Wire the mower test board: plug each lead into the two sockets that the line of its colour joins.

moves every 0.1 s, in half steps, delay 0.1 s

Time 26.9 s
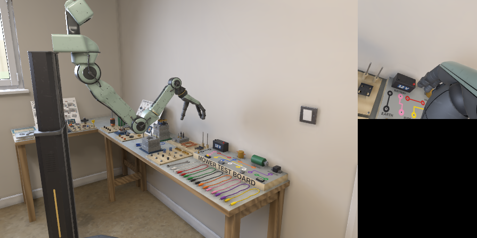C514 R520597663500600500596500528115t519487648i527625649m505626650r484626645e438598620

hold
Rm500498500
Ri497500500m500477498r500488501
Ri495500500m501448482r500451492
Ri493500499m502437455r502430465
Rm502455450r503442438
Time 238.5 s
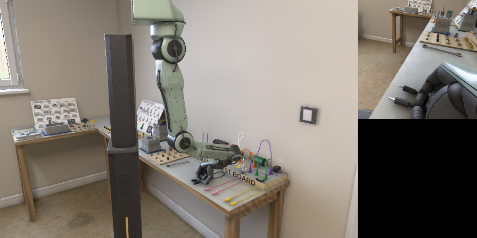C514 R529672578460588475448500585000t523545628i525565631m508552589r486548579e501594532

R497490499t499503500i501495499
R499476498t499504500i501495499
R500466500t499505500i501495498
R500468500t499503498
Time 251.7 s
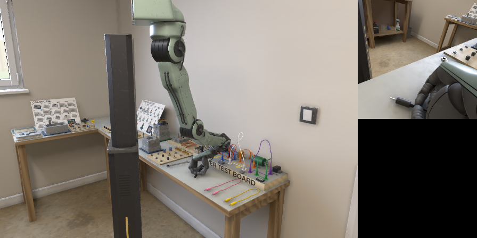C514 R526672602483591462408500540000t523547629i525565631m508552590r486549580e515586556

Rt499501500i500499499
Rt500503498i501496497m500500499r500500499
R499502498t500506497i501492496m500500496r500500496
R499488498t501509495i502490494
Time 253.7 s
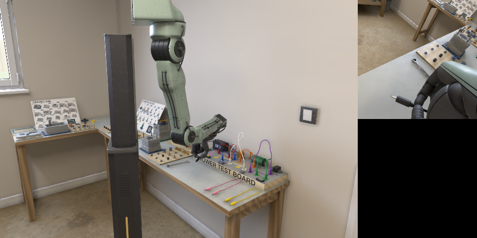C514 R533648620507599486422514561000t523548629i525563631m509554576r486552568e504592545

R529466594530524465500t504525483i506477482
R529470597530524465500
R529472597530524465500r500500499
R527476598531524462500
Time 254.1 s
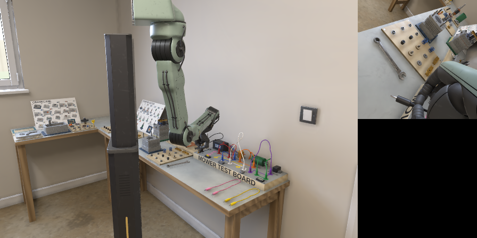C514 R540641642532595504439517577000t523548628i525563631m509554576r486552568e501592547

R526478597531524462500
R525482595531522462500
R526488592531522462500
R525498583529520463500
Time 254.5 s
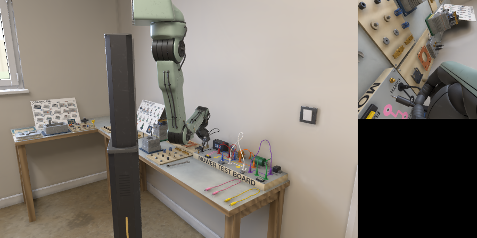C514 R548636666561578515461512591000t523548628i525563631m509554576r486552567e498591550

R523506573526516466500
R520512560523512469500
R515518547519506474500
R511522538516504476500
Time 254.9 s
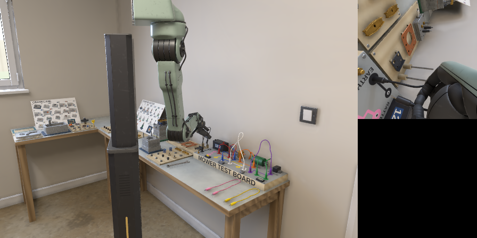C514 R553637678576562520470506595000t523548628i525563631m509554576r486552567e497590556

R508526528514504480500
R505526523510502482500
R507524519508500483500
R507524515508498486500
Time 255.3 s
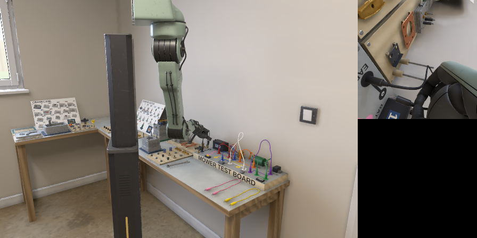C514 R555642683584549523473501596000t523549628i525563631m509554576r486552567e497588561

R505522511507496489500t503520487i505480486m500500499
R500514504t502516490i504484489m500501498r500501498
Rt502512493i503487492
Rt501511493i502488493m500500499r500500499
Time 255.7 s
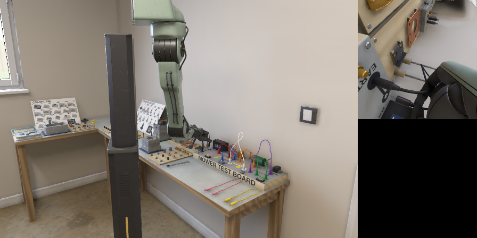C514 R555645685586544526472500596000t523548629i525563631m509555574r486553566e498587563

Rm500499501r500500501
hold
Rt500513493
hold
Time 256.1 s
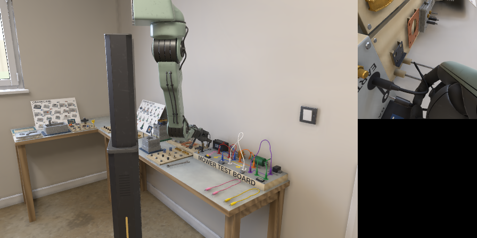C514 R555645685586544526471500596000t524547629i528563631m509554575r486553567e498587563

R500500500m500500501r500499501
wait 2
R503502501
R505504501
R505504501
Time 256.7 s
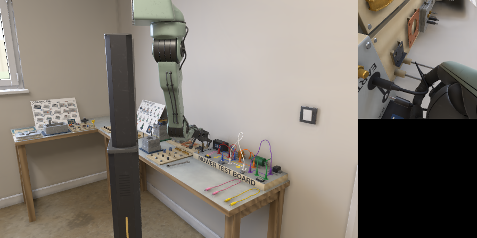C514 R556645685586544526472500596000t524547629i528563631m509554576r486552567e498587563

R501502502
R500504500
R500508500
R500510500
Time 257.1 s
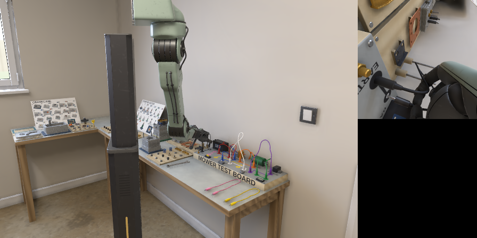C514 R556646685586544526472500596000t524547629i528563631m509554576r486552567e498587564

R500510500
R499506498
R499504498
Rt500515491i500486491
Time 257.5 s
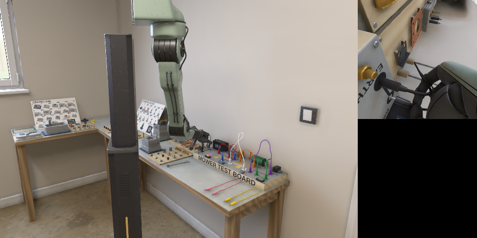C514 R556647685586544526471500596000t524547629i528563631m509554576r486552567e498586565

Rt501518489i500484489
Rt502520487i502481487
Rt502516490i503485490m500500499r500501499
Rt501513493i502488493
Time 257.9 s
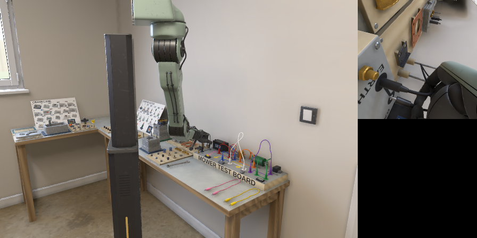C514 R556648685586544526471500596000t523547629i525563631m509554576r486552567e498586565

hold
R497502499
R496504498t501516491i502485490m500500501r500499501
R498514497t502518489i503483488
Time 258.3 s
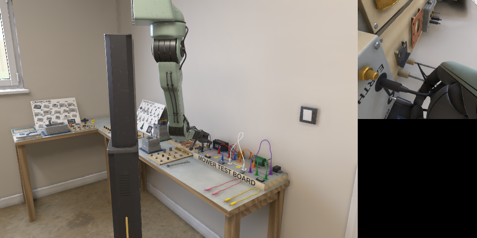C514 R556648685586544526471500596000t523547629i526563631m509554575r486553567e498586565

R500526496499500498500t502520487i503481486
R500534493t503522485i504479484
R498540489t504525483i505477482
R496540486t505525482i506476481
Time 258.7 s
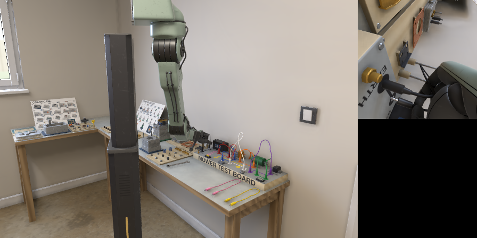C514 R557649686586543526472499596000t522548629i525564631m509554576r486552567e499585568

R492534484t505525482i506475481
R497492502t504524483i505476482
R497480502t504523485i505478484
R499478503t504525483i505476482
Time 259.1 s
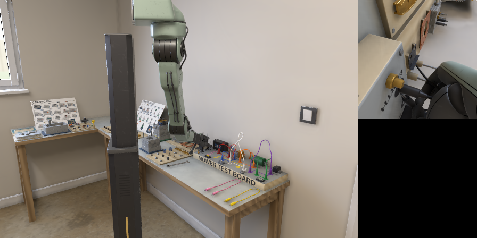C514 R555653685586544525471500596000t523548629i525563631m509554576r486552567e498586566

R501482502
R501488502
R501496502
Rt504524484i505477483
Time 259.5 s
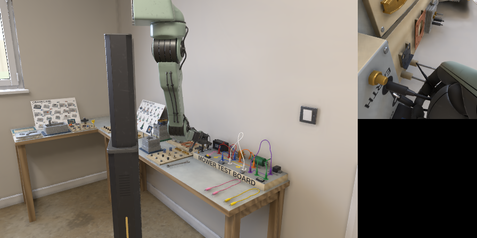C514 R555650685586544525471500596000t523548629i525563631m509554576r486552567e498586565

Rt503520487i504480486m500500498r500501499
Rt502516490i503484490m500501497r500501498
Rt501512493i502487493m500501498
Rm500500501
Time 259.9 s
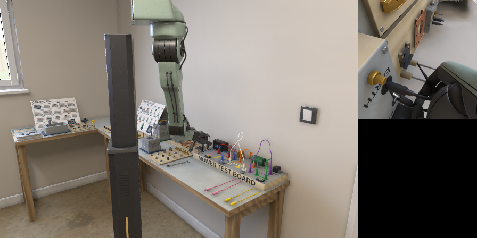C514 R555650685586544525471500596000t523548629i525563631m509555573r486552566e498586565

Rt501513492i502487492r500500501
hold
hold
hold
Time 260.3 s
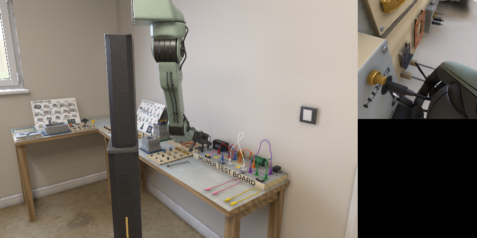C514 R555650685586544525472500596000t522547630i525563632m509555575r486552567e498586565

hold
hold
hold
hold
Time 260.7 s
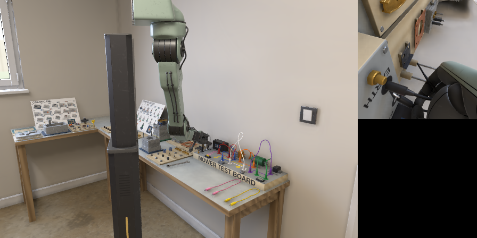C514 R555650685586544525472500596000t522547630i525563632m509555575r486553567e498586565

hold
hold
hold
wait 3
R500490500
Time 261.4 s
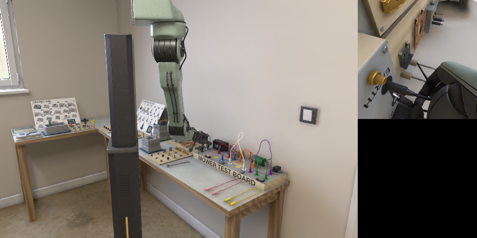C514 R555650685586544525472500596000t522547630i525563632m509555575r486553567e498586565

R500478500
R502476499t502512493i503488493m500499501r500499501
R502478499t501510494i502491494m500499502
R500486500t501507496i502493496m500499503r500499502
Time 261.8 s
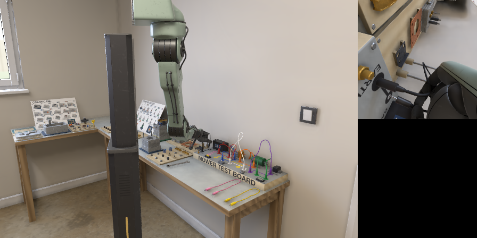C514 R556645685586544525472500596000t522547630i525563632m509554576r486552567e498587563

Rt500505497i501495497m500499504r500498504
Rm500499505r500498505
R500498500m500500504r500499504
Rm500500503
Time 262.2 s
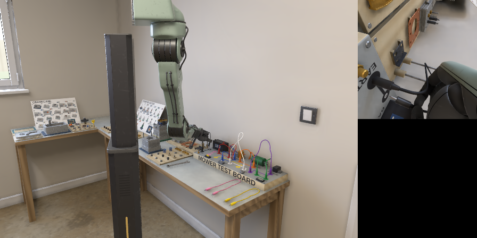C514 R556644685586544525471500596000t522547630i525563632m509553581r486550573e498587563

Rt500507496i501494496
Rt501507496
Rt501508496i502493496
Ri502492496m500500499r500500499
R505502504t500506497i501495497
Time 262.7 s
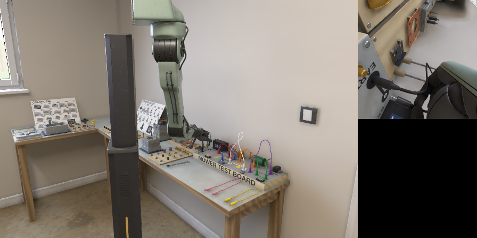C514 R556644685586544525472500596000t523547630i526563631m509553583r486550573e498587563

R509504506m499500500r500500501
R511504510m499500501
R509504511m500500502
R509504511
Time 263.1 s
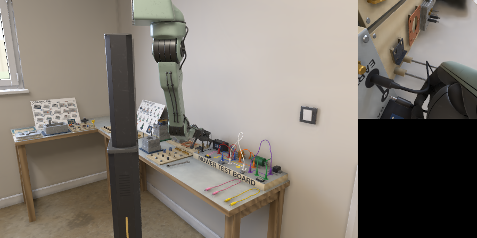C514 R558645687586544525471500596000t522547630i525564631m508553583r486550574e499586566

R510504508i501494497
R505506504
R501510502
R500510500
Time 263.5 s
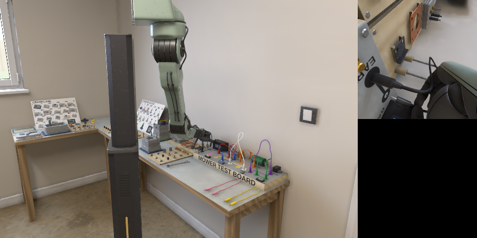C514 R559647688586544525472500596000t522547630i525564632m508553584r486550574e500584569

R500508500t501507496i501493496m500500499
R500506500r500500499
R500504500t500506497i501494497
R497504495
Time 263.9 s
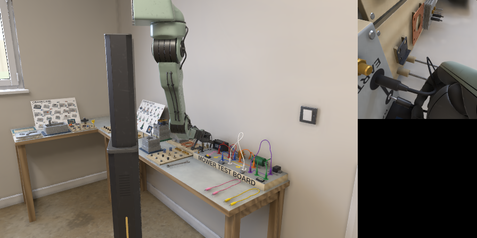C514 R559648688586544525472500596000t522547630i525564631m508553583r486550573e500584569

R492502491m500500501r500500501
R488502488
R488502488
R488504488t501506497r500499501
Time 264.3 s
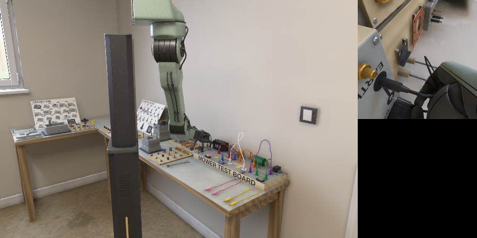C514 R557648687586544526472500596000t522547630i525564632m508553584r486550574e499585567

R489504490
R493504492t501507496i502493496
Rt501508496i502492496
Rt501508495i501492495
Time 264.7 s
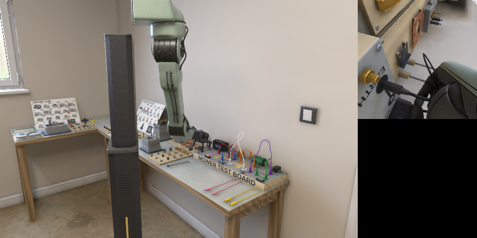C514 R555648686586544526471500596000t523547630i526564632m508553584r486549575e498586565

Rt501509495i501491495
Rt501510495
Ri502490494r500500499
Rt501511494m500500499
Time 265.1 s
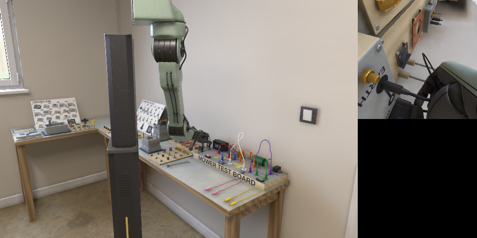C514 R555648685586544526472500596000t522547630i525564631m508553584r486549575e498586565

Ri502489494r500501499
Rt501512493i502489493
R499506498t502512493i503488493
R500516496t501513493m500500499r500500499
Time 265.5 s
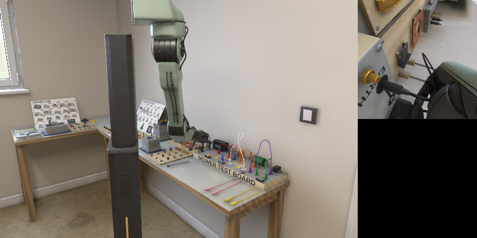C514 R555648686586544526471500596000t522547630i525563631m508553583r486550574e498586565

R501528495t502513492i503487492
R501534495t502514492
R500538493i503486491
R500532493t502515491m500500499r500500499
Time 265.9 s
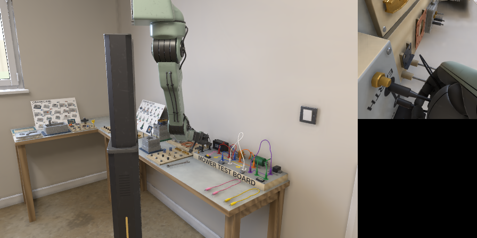C514 R555651685586543526471499596000t521547629i525564631m508553582r486550573e499585568

Rt503516491i503485491
R504516495
R501506495t506517491i503484490m500500499
R501498497
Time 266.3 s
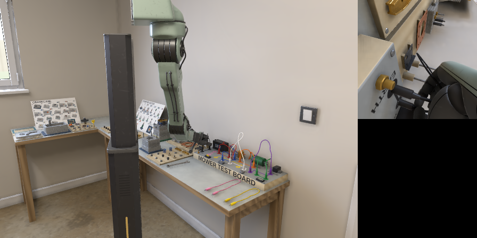C514 R555652685586544526471500596000t519547629i525563631m508553581r486550572e499585567

R502492499t506518490i503483489r500501499
R500492500
Rt506519488i503483488m500500499
hold
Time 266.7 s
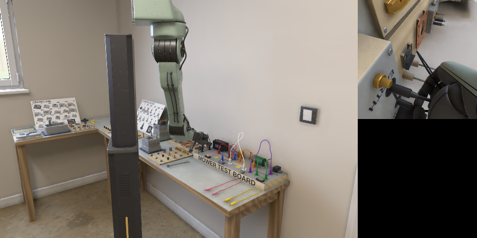C514 R555651685586544525471500596000t519547630i526563631m508553580r486550571e498586566

Rt506520487i503482487r500500499
R499494498
R499488498t506520487i504481487m500501499
R500482500t506521487i504480486
